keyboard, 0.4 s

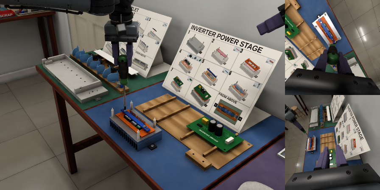R 327 219 718, -46 64 61, 80 0 60, 22. L -64 350 801, 0 100 2, -99 -1 12, 31. Base. Camera 601, 0 51 86, 100 1 0

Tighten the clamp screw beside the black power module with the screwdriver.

L> f1 x9
